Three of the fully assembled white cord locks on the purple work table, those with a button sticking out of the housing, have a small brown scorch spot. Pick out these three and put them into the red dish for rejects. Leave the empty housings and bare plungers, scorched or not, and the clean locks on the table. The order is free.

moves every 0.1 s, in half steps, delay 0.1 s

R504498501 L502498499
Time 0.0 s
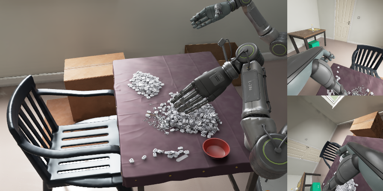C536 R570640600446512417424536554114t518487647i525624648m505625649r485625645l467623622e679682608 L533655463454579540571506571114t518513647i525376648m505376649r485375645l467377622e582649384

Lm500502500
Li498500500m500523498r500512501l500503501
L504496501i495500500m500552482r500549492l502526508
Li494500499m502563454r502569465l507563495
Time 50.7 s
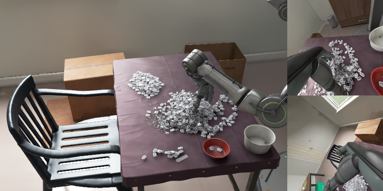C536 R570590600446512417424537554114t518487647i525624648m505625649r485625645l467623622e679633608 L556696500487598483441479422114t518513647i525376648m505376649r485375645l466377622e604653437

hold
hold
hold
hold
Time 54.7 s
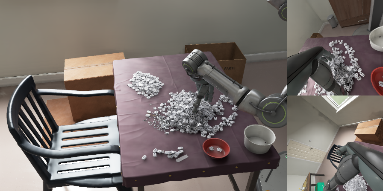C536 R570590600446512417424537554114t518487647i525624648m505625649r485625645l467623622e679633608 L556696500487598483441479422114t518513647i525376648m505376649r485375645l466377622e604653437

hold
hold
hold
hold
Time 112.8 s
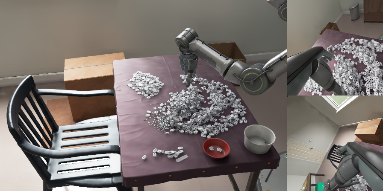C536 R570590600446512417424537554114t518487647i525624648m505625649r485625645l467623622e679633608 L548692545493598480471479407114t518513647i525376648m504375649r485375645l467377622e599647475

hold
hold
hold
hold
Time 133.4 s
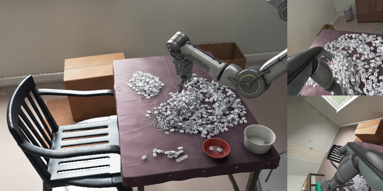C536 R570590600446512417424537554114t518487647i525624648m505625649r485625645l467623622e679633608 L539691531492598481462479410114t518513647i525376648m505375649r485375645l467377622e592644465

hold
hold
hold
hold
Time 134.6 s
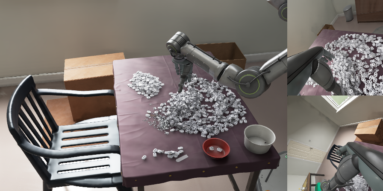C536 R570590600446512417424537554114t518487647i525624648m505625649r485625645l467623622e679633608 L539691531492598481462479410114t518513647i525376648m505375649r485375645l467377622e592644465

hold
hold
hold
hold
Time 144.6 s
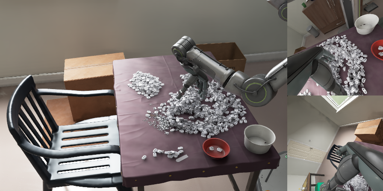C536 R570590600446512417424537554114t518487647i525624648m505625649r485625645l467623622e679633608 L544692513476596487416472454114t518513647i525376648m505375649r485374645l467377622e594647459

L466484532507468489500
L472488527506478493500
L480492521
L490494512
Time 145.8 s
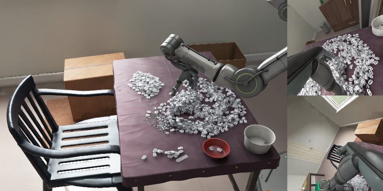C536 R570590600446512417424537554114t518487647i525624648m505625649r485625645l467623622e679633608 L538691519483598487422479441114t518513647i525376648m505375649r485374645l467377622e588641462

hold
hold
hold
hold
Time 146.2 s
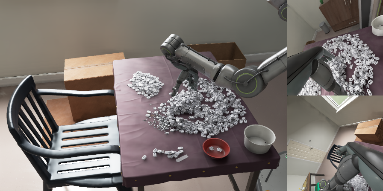C536 R570590600446512417424537554114t518487647i525624648m505625649r485625645l467623622e679633608 L538691519483598487422479441114t518513647i525376648m505375649r485374645l467377622e588641462

hold
hold
hold
hold
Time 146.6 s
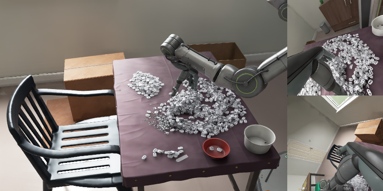C536 R570590600446512417424537554114t518487647i525624648m505625649r485625645l467623622e679633608 L538691519483598487422479441114t518513647i525376648m505375649r485374645l467377622e588641462

hold
hold
hold
hold
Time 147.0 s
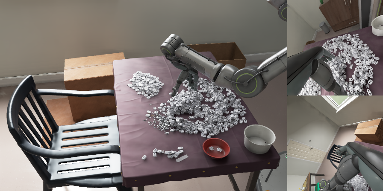C536 R570590600446512417424537554114t518487647i525624648m505625649r485625645l467623622e679633608 L538691519483598487422479441114t518513647i525376648m505375649r485374645l467377622e588641462

hold
hold
hold
hold
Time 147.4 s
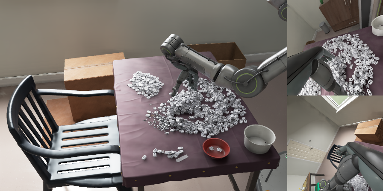C536 R570590600446512417424537554114t518487647i525624648m505625649r485625645l467623622e679633608 L538691519483598487422479441114t518513647i525376648m505375649r485374645l467377622e588641462

hold
hold
hold
hold
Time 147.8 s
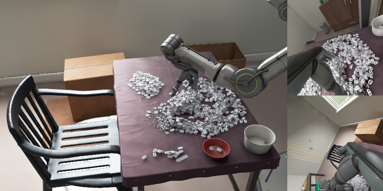C536 R570590600446512417424537554114t518487647i525624648m505625649r485625645l467623622e679633608 L538691519483598487422479441114t518513647i525376648m505375649r485374645l467377622e588641462

hold
hold
hold
hold
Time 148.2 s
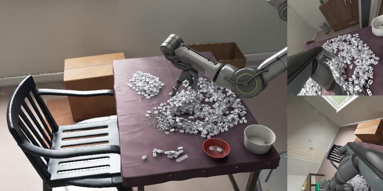C536 R570590600446512417424537554114t518487647i525624648m505625649r485625645l467623622e679633608 L538691519483598487422479441114t518513647i525376648m505375649r485374645l467377622e588641462

hold
hold
hold
hold
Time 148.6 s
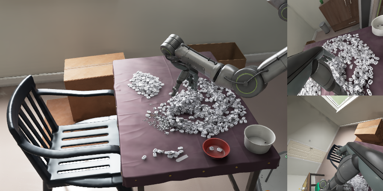C536 R570590600446512417424537554114t518487647i525624648m505625649r485625645l467623622e679633608 L538691519483598487422479441114t518513647i525376648m505375649r485374645l467377622e588641462

hold
hold
hold
hold
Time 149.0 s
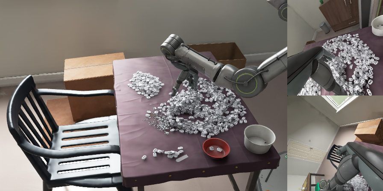C536 R570590600446512417424537554114t518487647i525624648m505625649r485625645l467623622e679633608 L538691519483598487422479441114t518513647i525376648m505375649r485374645l467377622e588641462

hold
hold
hold
hold
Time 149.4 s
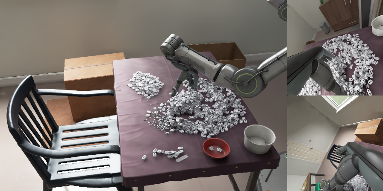C536 R570590600446512417424537554114t518487647i525624648m505625649r485625645l467623622e679633608 L538691519483598487422479441114t518513647i525376648m505375649r485374645l467377622e588641462

hold
hold
hold
hold
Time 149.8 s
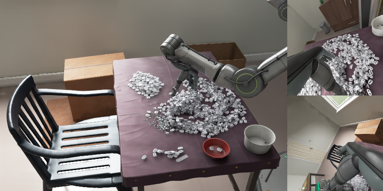C536 R570590600446512417424537554114t518487647i525624648m505625649r485625645l467623622e679633608 L538691519483598487422479441114t518513647i525376648m505375649r485374645l467377622e588641462

hold
hold
hold
hold
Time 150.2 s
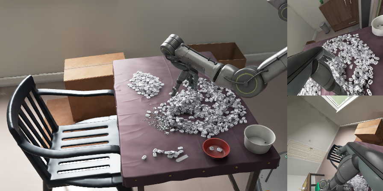C536 R570590600446512417424537554114t518487647i525624648m505625649r485625645l467623622e679633608 L538691519483598487422479441114t518513647i525376648m505375649r485374645l467377622e588641462

hold
hold
hold
hold
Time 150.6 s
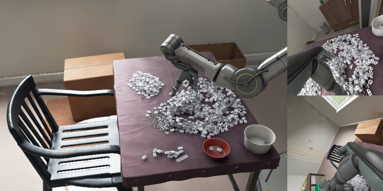C536 R570590600446512417424537554114t518487647i525624648m505625649r485625645l467623622e679633608 L538691519483598487422479441114t518513647i525376648m505375649r485374645l467377622e588641462

hold
hold
hold
hold
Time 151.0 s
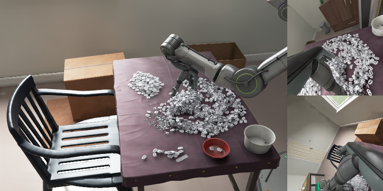C536 R570590600446512417424537554114t518487647i525624648m505625649r485625645l467623622e679633608 L538691519483598487422479441114t518513647i525376648m505375649r485374645l467377622e588641462

hold
hold
hold
hold
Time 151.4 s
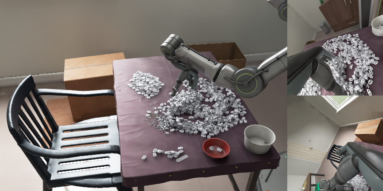C536 R570590600446512417424537554114t518487647i525624648m505625649r485625645l467623622e679633608 L538691519483598487422479441114t518513647i525376648m505375649r485374645l467377622e588641462

hold
hold
hold
hold
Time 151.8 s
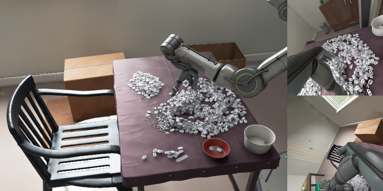C536 R570590600446512417424537554114t518487647i525624648m505625649r485625645l467623622e679633608 L538691519483598487422479441114t518513647i525376648m505375649r485374645l467377622e588641462

hold
hold
hold
hold
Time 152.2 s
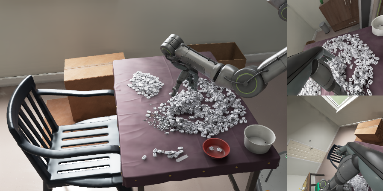C536 R570590600446512417424537554114t518487647i525624648m505625649r485625645l467623622e679633608 L538691519483598487422479441114t518513647i525376648m505375649r485374645l467377622e588641462

hold
hold
hold
hold
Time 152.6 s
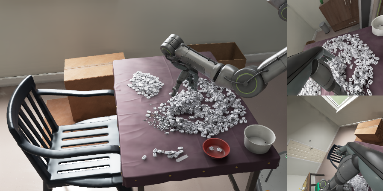C536 R570590600446512417424537554114t518487647i525624648m505625649r485625645l467623622e679633608 L538691519483598487422479441114t518513647i525376648m505375649r485374645l467377622e588641462

hold
hold
hold
hold
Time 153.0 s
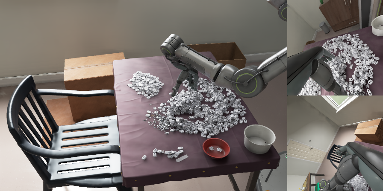C536 R570590600446512417424537554114t518487647i525624648m505625649r485625645l467623622e679633608 L538691519483598487422479441114t518513647i525376648m505375649r485374645l467377622e588641462

Lt510496502i500495498m500499500
Lt545467500i502483492m500486498r500495498l500499499
Lt568431483i505466480m500468492r498486495l497495497
Lt556403459i506462472m501458483r496464481l491485489
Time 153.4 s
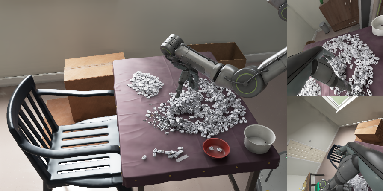C536 R570590600446512417424537554114t518487647i525624648m505625649r485625645l467623622e679633608 L538691519483598487422479441105t566481646i527356639m504358647r485368643l466377623e588641462

Lt507400445m501465480r496468482l488479482
Lt477431459i502489488m500476482r496473479l490484485
Lt480470481m500488489l494489488
Lt489492497i498503503m500499498r499493493l497496495
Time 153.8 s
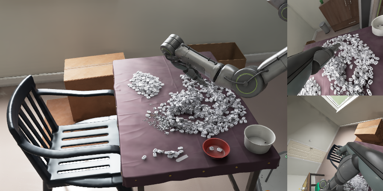C536 R570590600446512417424537554114t518487647i525624648m505625649r485625645l467623622e679633608 L538691519483598487422479441036t573380590i531334621m505319624r479330619l454357606e588641462

Lt496509508i491531523m499537523r500514512l499501500
Lt489526514i488570531m499591520r503565526l503530519
Lt479543512i492587521m502616475r507610497l513578512
Lt465552499i498569505m503583441r508599450l519591473
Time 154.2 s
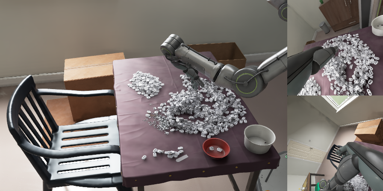C536 R570590600446512417424537554114t518487647i525624648m505625649r485625645l467623622e679633608 L538691519483598487422479441000t558404604i519401653m504416640r483401641l459394624e588641462

Lt469540492i502536497r505552443l514560449
Lt481524493i501512498r502511468l509517459
Lt492509497i500504499r501502492l503500484
Lt498502498i500504499r500500494
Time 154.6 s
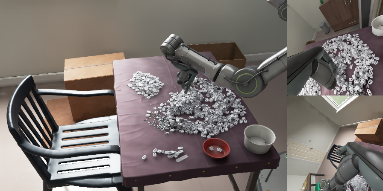C536 R570590600446512417424537554114t518487647i525624648m505625649r485625645l467623622e679633608 L538691519483598487422479441000t529445597i520437650m507448589r488453584l473454573e588641462

Lt498502499i500504499r500499494l500500498
Lt498502499i501504499r500499496
Lt497502499i501504499
hold
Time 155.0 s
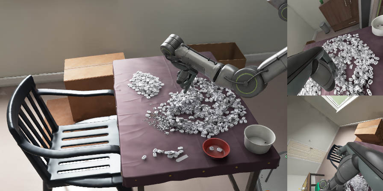C536 R570590600446512417424537554114t518487647i525624648m505625649r485625645l467623622e679633608 L538691519483598487422479441000t526447596i521442649m507448589r488452579l473454571e588641462

hold
hold
hold
hold
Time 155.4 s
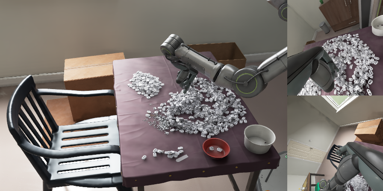C536 R570590600446512417424537554114t518487647i525624648m505625649r485625645l467623622e679633608 L538691519483598487422479441000t525447596i521443648m507448589r488452579l473454571e588641462

hold
hold
hold
hold
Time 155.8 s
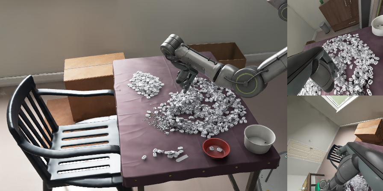C536 R570590600446512417424537554114t518487647i525624648m505625649r485625645l467623622e679633608 L538691519483598487422479441000t525447596i521443648m507448589r488452579l473454571e588641462

hold
hold
hold
hold
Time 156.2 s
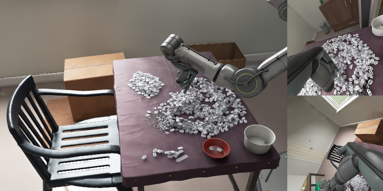C536 R570590600446512417424537554114t518487647i525624648m505625649r485625645l467623622e679633608 L538691519483598487422479441000t525447596i521443648m507448589r488452579l473454571e588641462

hold
hold
hold
hold
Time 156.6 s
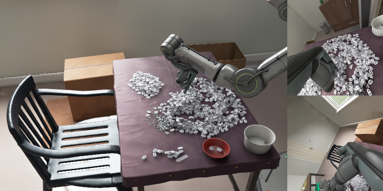C536 R570590600446512417424537554114t518487647i525624648m505625649r485625645l467623622e679633608 L538691519483598487422479441000t525447596i521443648m507448589r488452579l473454571e588641462

hold
hold
hold
hold
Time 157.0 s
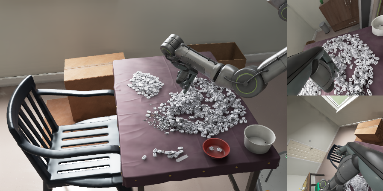C536 R570590600446512417424537554114t518487647i525624648m505625649r485625645l467623622e679633608 L538691519483598487422479441000t525447596i521443648m507448589r488452579l473454571e588641462

hold
hold
hold
hold
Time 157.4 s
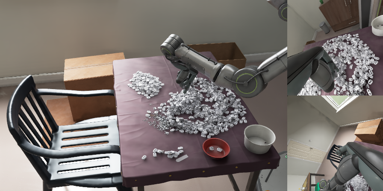C536 R570590600446512417424537554114t518487647i525624648m505625649r485625645l467623622e679633608 L538691519483598487422479441000t525447596i521443648m507448589r488452579l473454571e588641462

hold
hold
hold
hold
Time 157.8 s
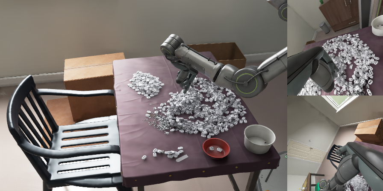C536 R570590600446512417424537554114t518487647i525624648m505625649r485625645l467623622e679633608 L538691519483598487422479441000t525447596i521443648m507448589r488452579l473454571e588641462

hold
hold
hold
L501500498504494501500
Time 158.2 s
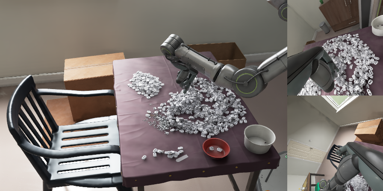C536 R570590600446512417424537554114t518487647i525624648m505625649r485625645l467623622e679633608 L538691519483598487422479441000t525447596i521443648m507448589r488452579l473454571e588641462

L497504497506488502500
L495512495512478501500
L495516495516472500500
L496520493520466501500
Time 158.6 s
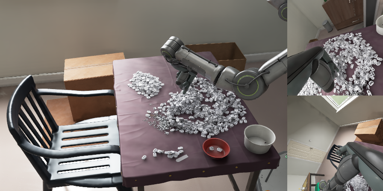C536 R570590600446512417424537554114t518487647i525624648m505625649r485625645l467623622e679633608 L537692519484598490429482432000t525447596i521443648m507448589r488452579l473454571e589642458

L496518493520462501500
L496518493522460502500
L497516495522460502500
L498518493522460502500
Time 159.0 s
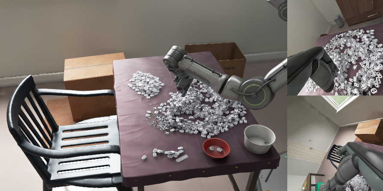C536 R570590600446512417424537554114t518487647i525624648m505625649r485625645l467623622e679633608 L536696518485599499447491416000t525447596i521443648m507448589r488452579l473454571e593646448

L499516496524460503500
L499516496524460503500
L501516496524460503500
L501514496522460502500
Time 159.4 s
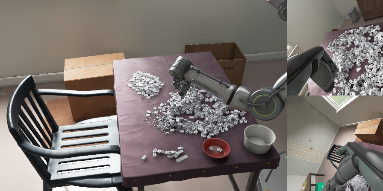C536 R570590600446512417424537554114t518487647i525624648m505625649r485625645l467623622e679633608 L535699518483598508468502405000t525447596i521443648m507448589r488452579l473454571e599650439

L501516496522460502500
L501514496522460502500
L501516496522460502500
L501514496522460504500
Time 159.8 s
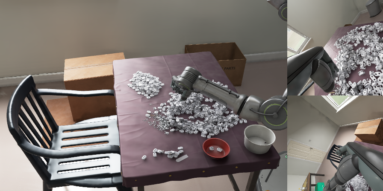C536 R570590600446512417424537554114t518487647i525624648m505625649r485625645l467623622e679633608 L535702517480597516491515401000t525447596i521443648m507448589r488452579l473454571e607654432

L501516498522460504500
L502516499524460504500
L502518499524460503500
L503516497522460502500
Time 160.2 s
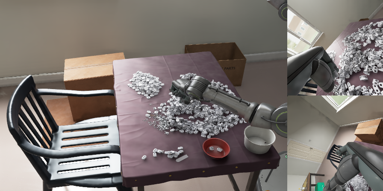C536 R570590600446512417424537554114t518487647i525624648m505625649r485625645l467623622e679633608 L534705517474594523514527405000t525447596i521443648m507448589r488452579l473454571e616658428

L502518499522460502500
L502518499522460504500
L500520500522458504500
L502522501520458503500
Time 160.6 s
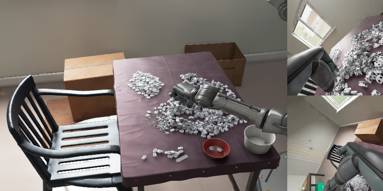C536 R570590600446512417424537554114t518487647i525624648m505625649r485625645l467623622e679632608 L534708517467590528535540415000t525447596i521443648m507448589r488452579l473454571e625662428

L502522501520460503500
L502526501520462503500
L501528502518466503500
L501538504512476501500
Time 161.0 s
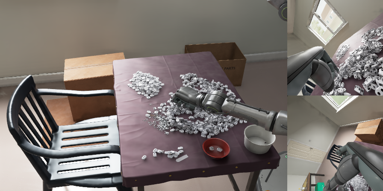C536 R570590600446512417424537554114t518487647i525624648m505625649r485625645l467623622e679632608 L533712517460586530553549431000t525447596i521443648m507448589r488452579l473454571e634665431

L500548506506486502500
L498542506
L501530504
L501514502
